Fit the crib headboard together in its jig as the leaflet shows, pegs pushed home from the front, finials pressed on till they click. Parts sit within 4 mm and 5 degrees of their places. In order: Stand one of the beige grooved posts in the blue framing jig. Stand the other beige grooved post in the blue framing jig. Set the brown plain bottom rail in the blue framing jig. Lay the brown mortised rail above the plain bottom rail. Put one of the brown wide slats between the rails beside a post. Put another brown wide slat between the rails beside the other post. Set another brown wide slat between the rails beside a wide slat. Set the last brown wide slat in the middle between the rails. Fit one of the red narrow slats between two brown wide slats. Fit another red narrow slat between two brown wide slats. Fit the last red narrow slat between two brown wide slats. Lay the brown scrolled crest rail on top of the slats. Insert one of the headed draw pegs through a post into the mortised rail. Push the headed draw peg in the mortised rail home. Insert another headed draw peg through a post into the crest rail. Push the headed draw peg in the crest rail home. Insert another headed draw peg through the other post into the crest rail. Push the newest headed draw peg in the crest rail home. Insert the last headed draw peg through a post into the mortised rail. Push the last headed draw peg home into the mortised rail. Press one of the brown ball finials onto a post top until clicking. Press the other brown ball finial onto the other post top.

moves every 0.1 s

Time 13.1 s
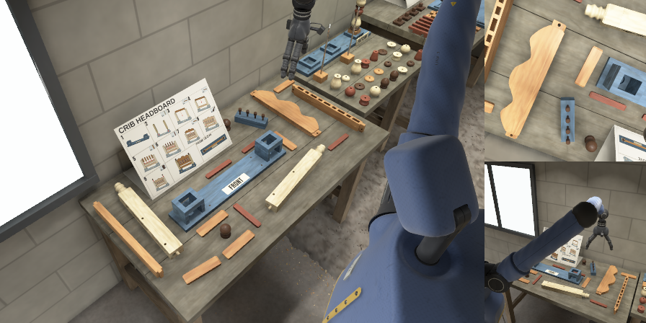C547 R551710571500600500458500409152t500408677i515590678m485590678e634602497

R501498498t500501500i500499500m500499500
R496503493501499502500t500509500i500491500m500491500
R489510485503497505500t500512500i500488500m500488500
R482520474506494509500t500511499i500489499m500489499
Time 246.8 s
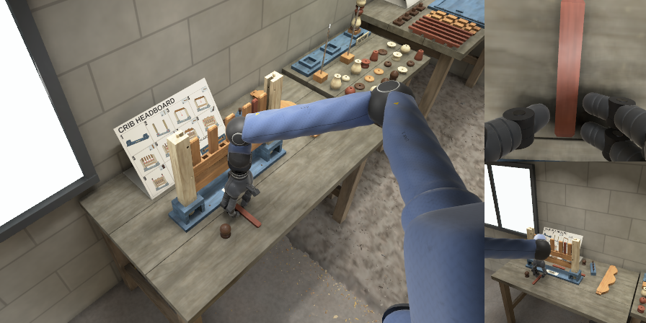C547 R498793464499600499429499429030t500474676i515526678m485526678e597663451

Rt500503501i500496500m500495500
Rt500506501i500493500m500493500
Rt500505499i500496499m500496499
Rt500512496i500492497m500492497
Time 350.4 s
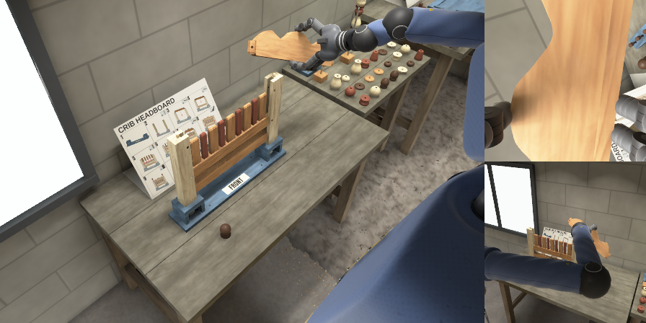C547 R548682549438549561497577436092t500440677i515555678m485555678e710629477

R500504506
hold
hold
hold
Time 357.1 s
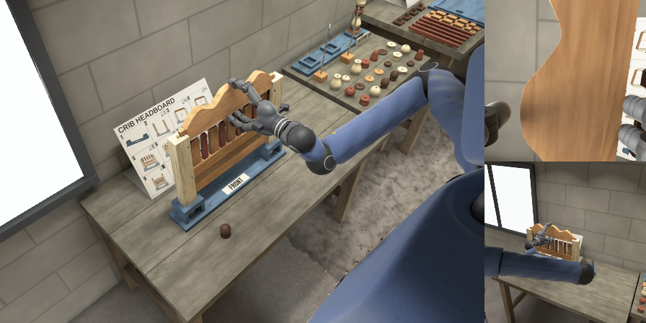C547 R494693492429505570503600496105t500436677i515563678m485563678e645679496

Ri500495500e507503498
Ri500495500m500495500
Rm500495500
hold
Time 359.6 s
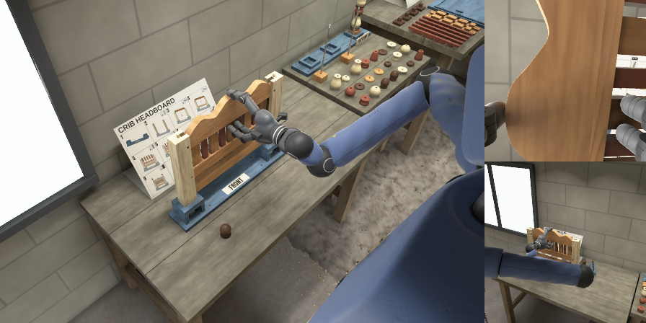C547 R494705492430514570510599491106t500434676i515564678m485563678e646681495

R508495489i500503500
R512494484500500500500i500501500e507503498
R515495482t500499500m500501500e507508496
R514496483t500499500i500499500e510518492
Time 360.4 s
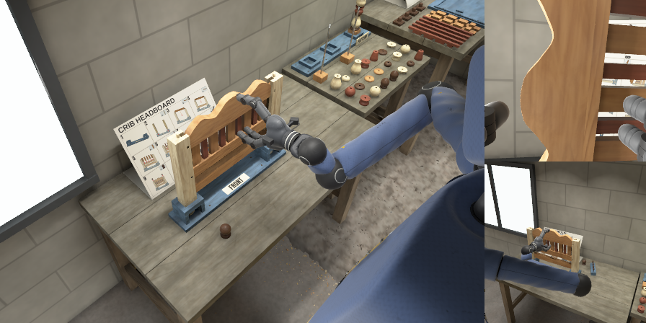C547 R502703484430514570510599490108t500434677i515565678m485564678e650691491

hold
R503491505496501500500t500505500i500494500m500495500
R507484512492501499500t500512500i500487500m500488500
R509481514491502499500i500487500m500488500
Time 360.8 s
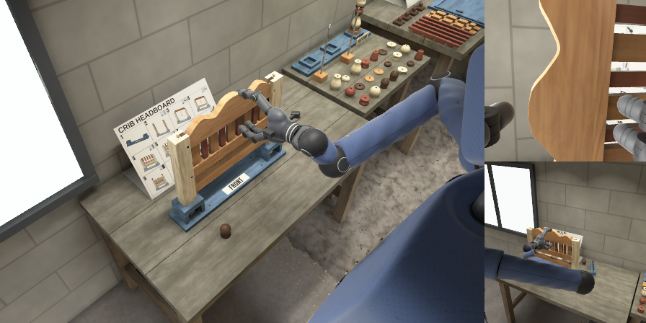C547 R504700489431519570510598483092t500442677i515556678m485557678e654684492

R507486510492501499500t500508500i500487500m500488500
R503488506494500499500t500504500i500488500m500488500e535447503
R504491505495500499500t500504500i500488500m500488500e531448501
R504493503495500499500t500507500i500488500m500488500e526457499
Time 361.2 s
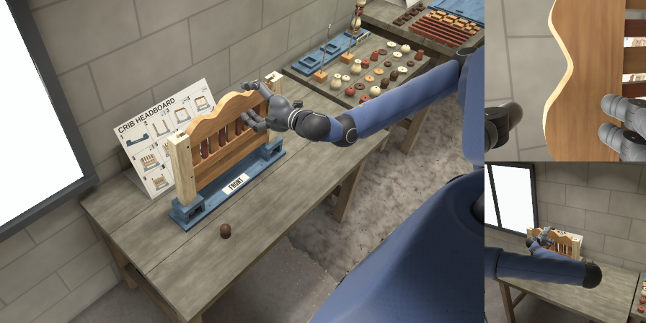C547 R505695493432525569510596475071t500448677i515542678m485543678e665665495

R504493503495500499500t500511500i500488500m500488500e522466498
R505493504495500499500t500512500i500488500m500488500
R505493505495500499500t500512500i500488500m500488500
R506493508494501499500t500512500i500488500m500488500
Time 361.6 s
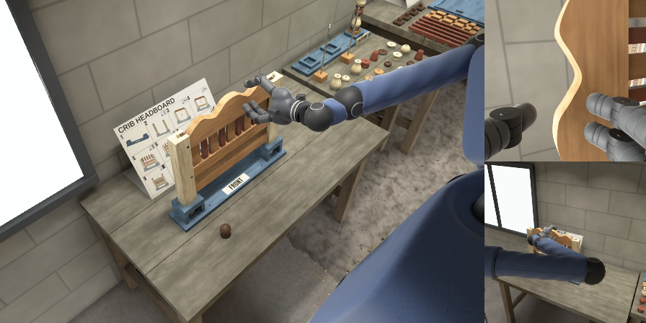C547 R507692496433529568510595469042t500463677i515527678m485528678e671654494

R506492510494501498500t500512500i500495500m500495500
R506490511493501498500t500512500i500495500m500495500
R506489511493501498500t500502499m500497499
R506488511492502498500t500501500i500499500m500499500
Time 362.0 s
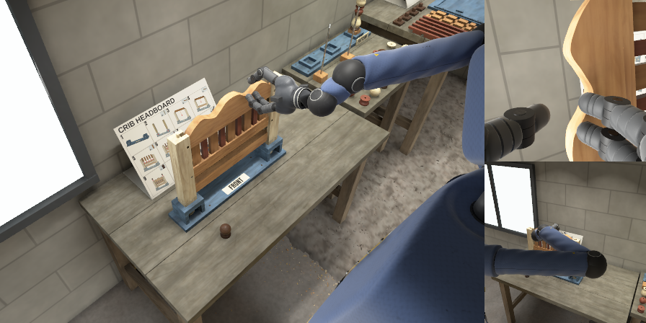C547 R510689501434536566511591461026t500473676i515521678m485522678e671645495

R506488511492502498500t500503500i500499500m500499500
R506487512492502498500t500512497i500493498m500493498
R507487512493502498500t500501500i500499500m500499500
R506485512493502499500t500501500i500499500m500499500
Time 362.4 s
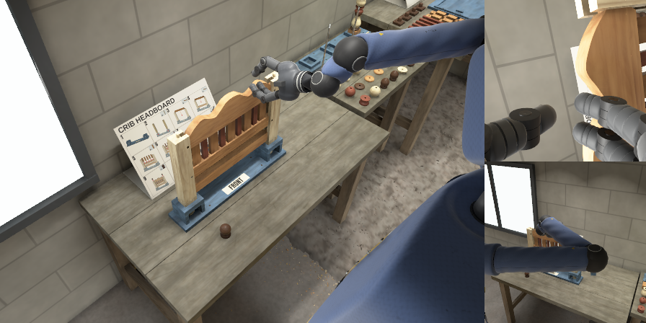C547 R513684507436544563512587451018t500479675i515518677m485519677e671637495

R509480518489503498500t500498502i500503501m500502501
R514470530483504498500t500500501
R515468531482504498500
R513475523486503498500e511483494
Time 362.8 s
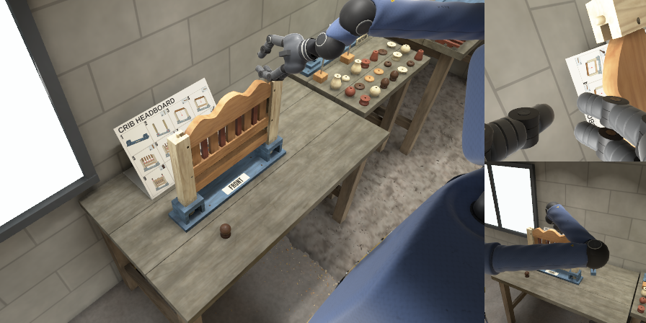C547 R518674518440559555511574433020t500478677i515520678m485520678e675628493

R507485512492502498500e505490497
R502493504e504496498
hold
hold
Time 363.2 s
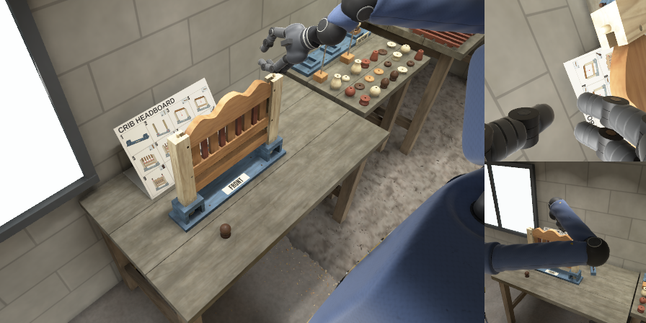C547 R519672520442562553511570430020t500478677i515520678m485520678e676625492

hold
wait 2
R498499498
hold
R499499499
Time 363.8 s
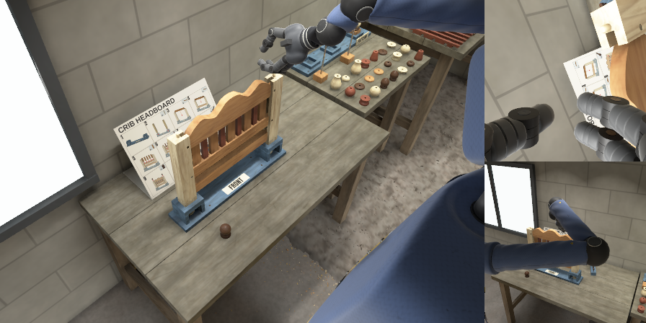C547 R519672520442562553511570430020t500478677i515520678m485520678e675625493

hold
hold
B501500500
B509502500
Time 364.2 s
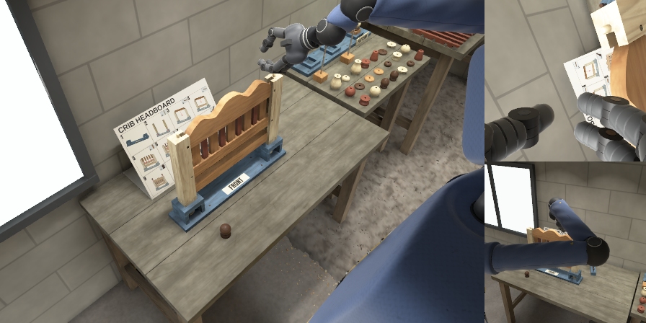C547 R519672521442562553511570430020t500478677i515520678m485520678e675625493

B521504500
B532506499
B536506500
B533506500
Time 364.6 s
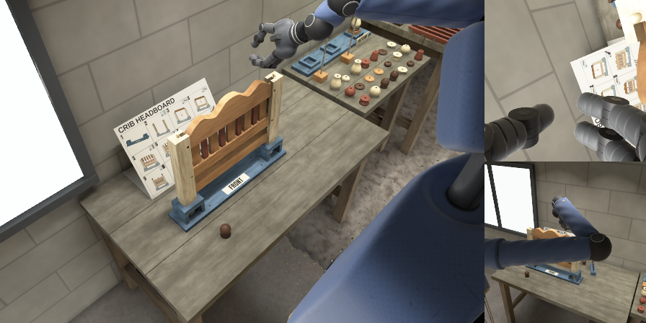C547 R510672529442562553511570430020t500478677i515521678m485520678e666625501

B524504500
B512502500
hold
hold
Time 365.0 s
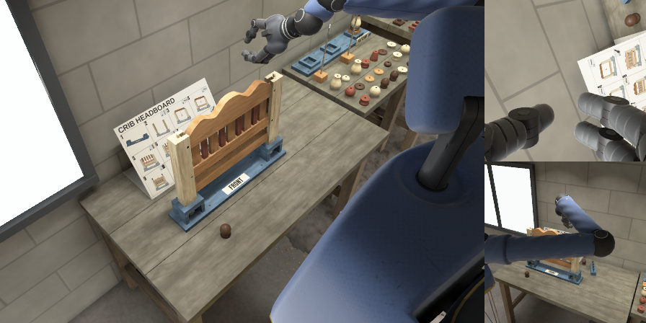C547 R507672533442562553511571430020t500478677i515521678m485520678e663625505

hold
R496502501
hold
hold
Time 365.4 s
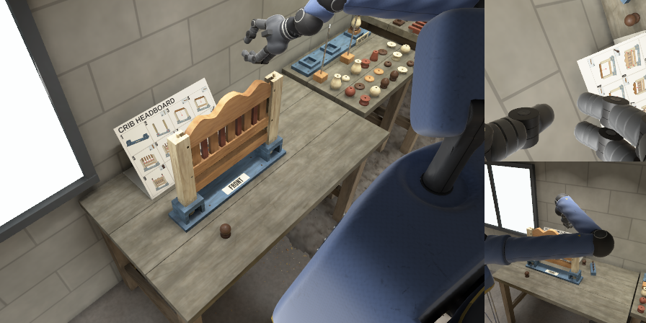C547 R506672534442562553511570430020t500478677i515521678m485520678e662625505

hold
hold
hold
hold
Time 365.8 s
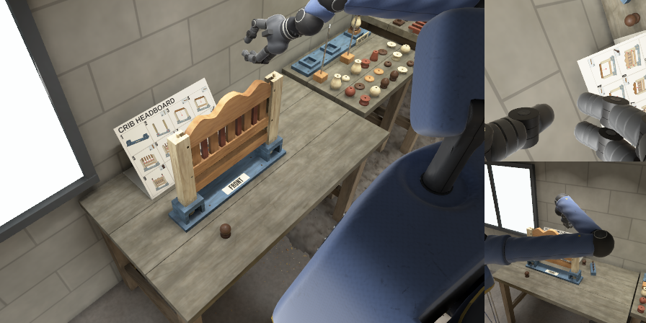C547 R506672533442562553511570430020t500478677i515521678m485520678e663625505

R500503510495502499500
R501508522490505497500
R502513536484508495500
R503520543480510494500
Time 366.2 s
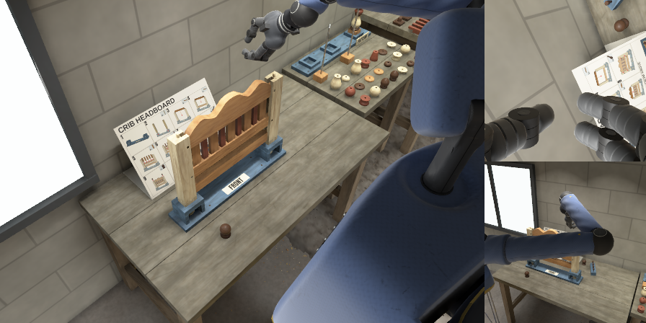C547 R507676542448571548509560421020t500478677i515521678m485520678e658624507

R506531543479510494500
R509543539480511493500e475508509
R510551531483511493500e473508509
R509554526486512492500
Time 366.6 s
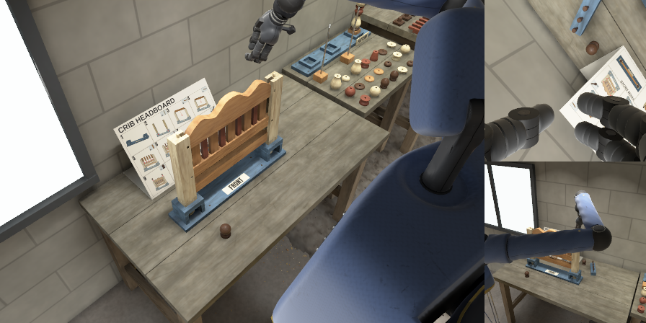C547 R510694559462587531501534406020t500478677i515521678m485520678e648626510

R510557521488511492500
R510558519489511492500
R512560517489510492500
R511560516490510492500e469522507
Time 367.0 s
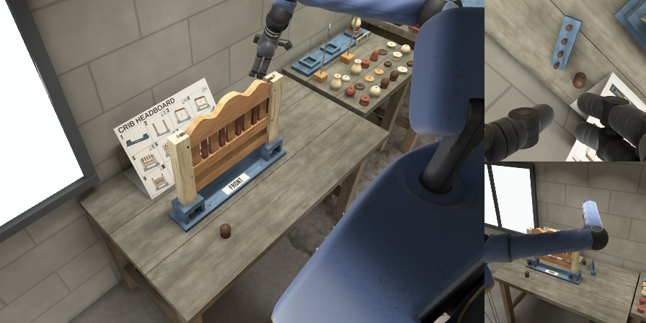C547 R515719567476595520489517402020t500478677i515521678m485520678e636634513

R511561515490510493500
R510560514490509493500e464502505
R511561513490509493500e460499505
R511556515491509493500e456511505
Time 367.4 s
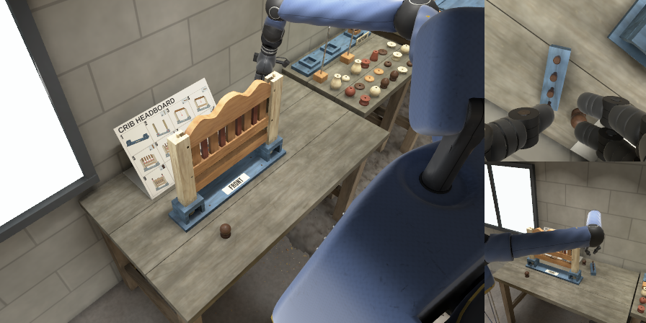C547 R519745574488599507477504403020t500478677i515521678m485520678e622637515

R511555513492509494500e458527503
R509551512493508494500
R507539509494506496500
R505527505496504497500
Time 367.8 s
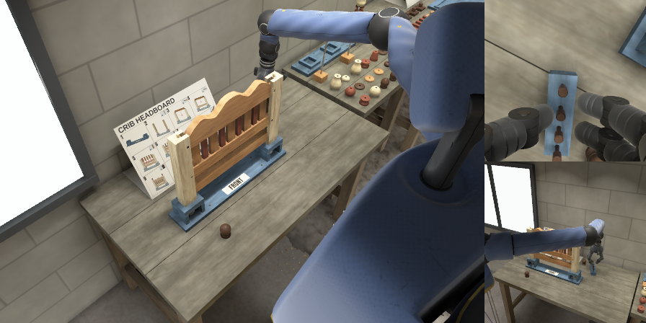C547 R523767579496600495466494406020t500478677i515521678m485520678e606647515

R503511502
hold
hold
hold
